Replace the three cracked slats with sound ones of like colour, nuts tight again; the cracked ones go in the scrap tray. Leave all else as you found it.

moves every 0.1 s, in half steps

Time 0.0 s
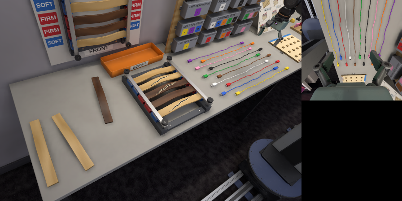C550 R690637494500600500448500585096e705583474

hold
B502500500
B508500500
B517500500
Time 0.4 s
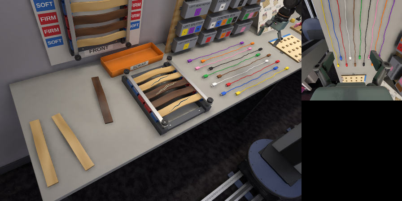C550 R689637493500600500448500585096e704583473

B525500500
B533501500
B541501500
B548500501
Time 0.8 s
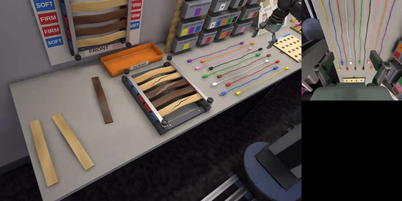C550 R676637484500600500448500585096e693583466

B553500501
B558501500
B563501500
B567501500
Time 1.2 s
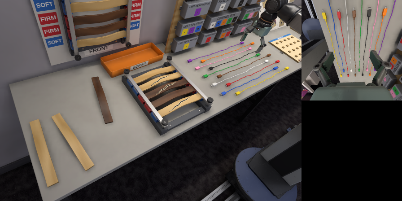C550 R654637471500600500447500585096e672583453

B569501501
B571501501
B572501500
B571500500
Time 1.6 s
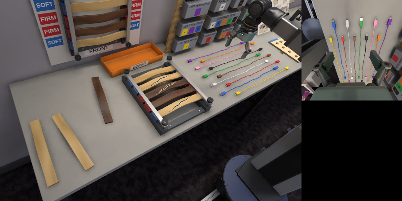C550 R628637454500600500447500585096e646583436

B570500501
B568501501
B565501500
B560500500
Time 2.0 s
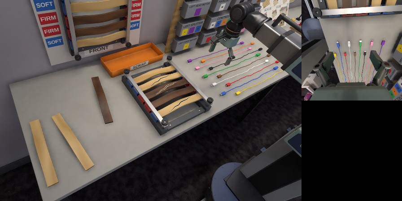C550 R603637438500600500447500585096e621583420

B555500500
B549501500
B543501500
B536500501
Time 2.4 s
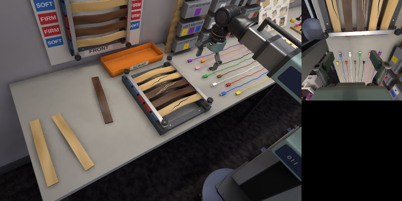C550 R586637427500600500447500585096e602583409

B528500501
B520500500
B512500500
hold
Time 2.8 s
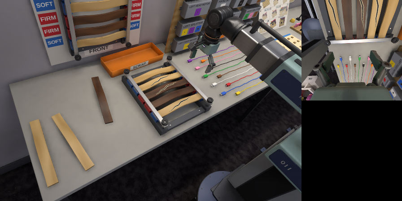C550 R579638423500600500447500585096e594583403

hold
hold
hold
hold
hold
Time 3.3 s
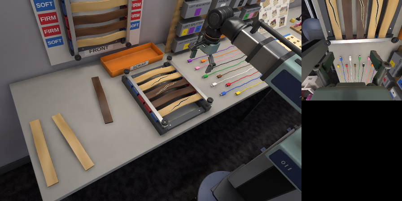C550 R579637423500600500447500585096e594583404

R497500494500510500460
R493502489500520500460
R487504477500538500460
R480506468500554500461
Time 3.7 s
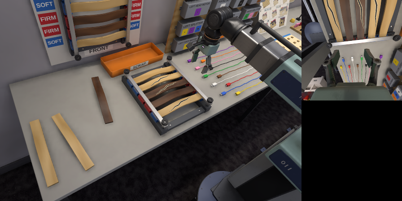C550 R579638422500600500454500589071e593583402

R475506456500574500500
R470508447500590500500
R465510438500604500500
R460512434500614500500
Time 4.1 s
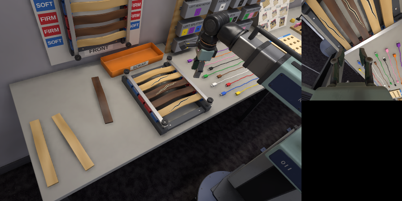C550 R573639413500600500506500600044e590585394

R460512432500620500500
R460512430500622500500
R460510430500622502500
R460510430500622502500
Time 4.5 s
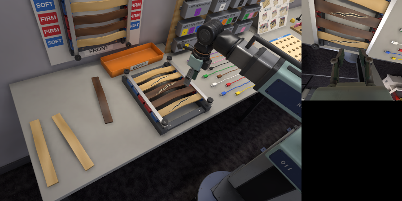C550 R566641400501600501572499570044e584586383

R460510430498622502500
R460512430498620500500
R458512430498620500500
R458512430500620500500
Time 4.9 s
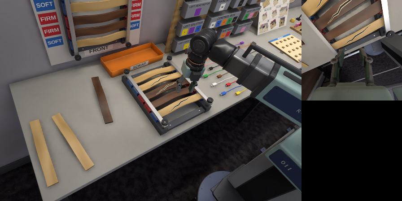C550 R559643388501600500600499503044e579588373

R458510430500622502500
R460510430500622502500
R460510432500620502500
R462512434498616500500
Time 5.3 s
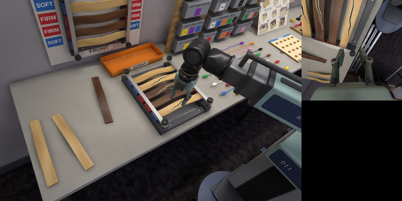C550 R551645375500600501576500435044e573590363

R465512441498604500500
R470516449498590500500
R478528462500568500500
R485542474500546500500
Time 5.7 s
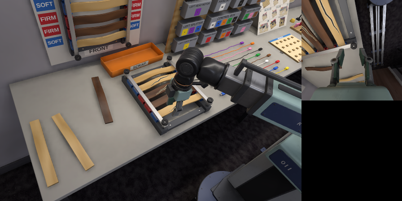C550 R546648366500600500528500404044e568592355

R492546487500526500500
R497540494
R500526498
hold
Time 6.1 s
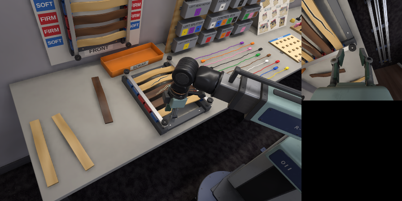C550 R545655364501600500517500401044e567598354

hold
hold
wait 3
R494512499
R490526497
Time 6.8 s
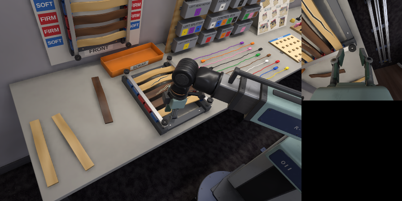C550 R545656364500600500517500401044e567599354

R487542495
R487550495
R492546497
R496538498
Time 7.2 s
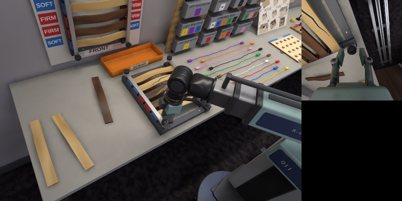C550 R543664363501600500517500402044e565605353

R500522500
hold
R500504500
hold
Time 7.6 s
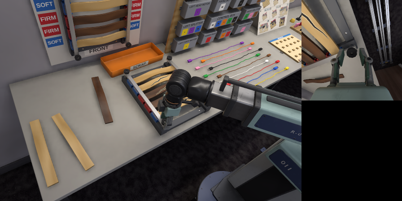C550 R542667363500600500517500401044e565608353

R500500500
R500498500500498500460
R500498500500490500460
R500500500500472500460
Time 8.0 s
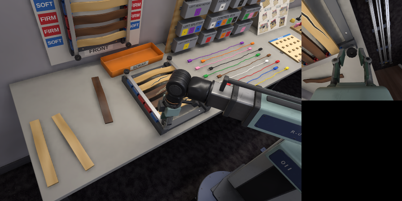C550 R542667363500600500519500402030e565608353

R500500500500432500470
R500500500500392500500
R500500500500366500500
R500500500500356500500
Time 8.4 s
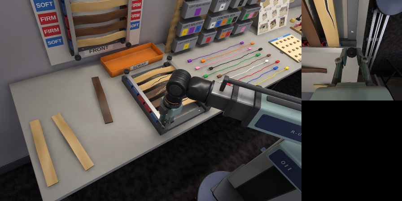C550 R542667363500600500567500426027e565607353

R500500500500354500500
R500500500500354500500
R500500500500354500500
R500500500500352500500
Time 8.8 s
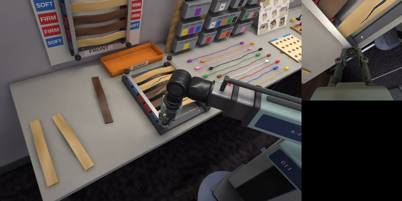C550 R543667363500600500600500506027e565607353

R500500500500352500500
R500500500500352500500
R500500500500354500500
R500500500500354500500
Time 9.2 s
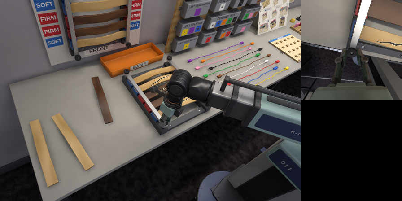C550 R543667363500600500557500582027e565607353

R500500500500354500500
R500500500500352500500
R500500500500352500500
R500500500500354500500
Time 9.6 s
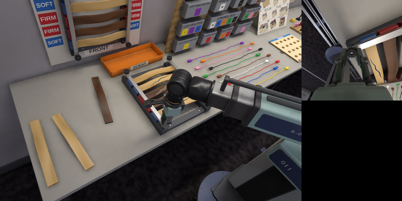C550 R543667363500600500471500596027e565607353

R500500500500354500500
R500500500500354500500
R500500500502352500500
R500500500502352500500
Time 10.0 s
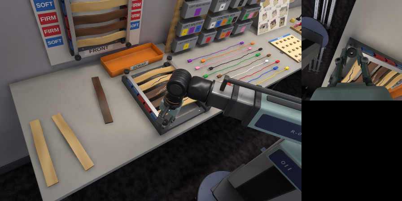C550 R543667363500600500407500537027e565607353

R500500500500352500500
R500500500500354500500
R500500500500354500500
R500500500500362500500
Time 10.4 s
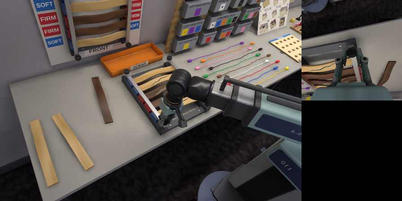C550 R542667363500600500413500451027e565607353

R500500500500402500500
hold
hold
hold
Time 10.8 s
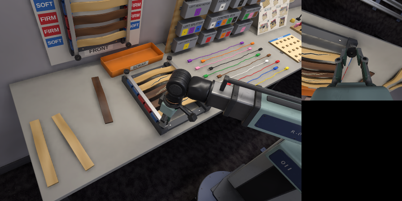C550 R542667363500600500441500419027e565607353

hold
R500500500500512500512
R500500500500530500500
R500500500500570500500
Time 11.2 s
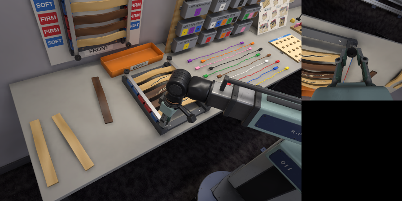C550 R542667363500600500433500426032e565607353

R500500500500608500500
R500500500500634500500
R500500500500644500500
R500500500500646500500
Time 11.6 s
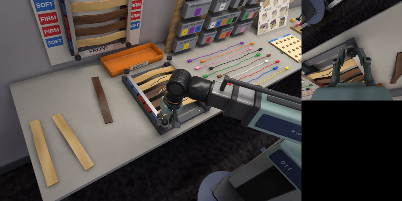C550 R542667363500600500401500485039e565607353

R500500500500646500500
R500500500500646500500
R500500500500648500500
R500500500500648500500
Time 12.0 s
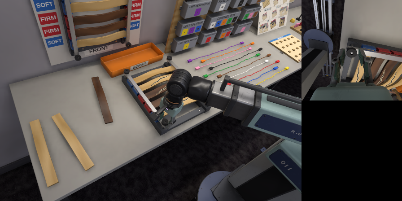C550 R543667363500600500427500568039e565607353

R500500500500646500500
R500500500500646500500
R500500500500646500500
R500500500500646500500
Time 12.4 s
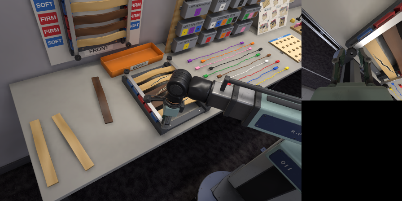C550 R543667363500600500508500600039e565607353

R500500500500646500500
R500500500500648500500
R500500500500648500500
R500500500500646500500
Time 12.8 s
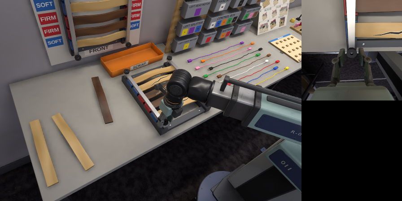C550 R542667363500600500589500546039e565607353

R500500500500646500500
R500500500500646500500
R500500500500648500500
R500500500500646500500
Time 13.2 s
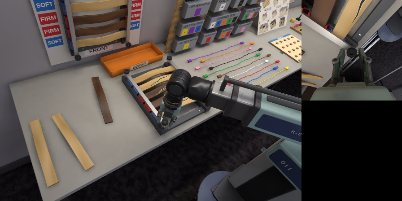C550 R542667363500600500591500459039e565607353

R500500500500646500500
R500500500500646502500
R500500500500640502500
R500500500500598500500
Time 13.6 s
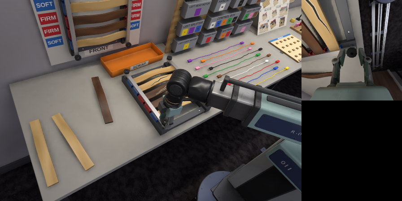C550 R543667363500600500528500404039e565607353

hold
R500500500500514500500
hold
hold
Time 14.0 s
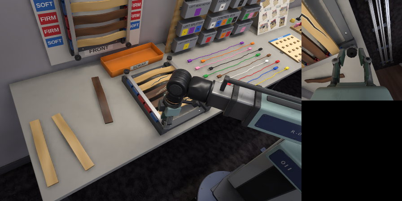C550 R543667363500600500516500401039e565607353

R500500500500488500461
R500500500500470500500
R500500500500430500500
R500500500500392500500
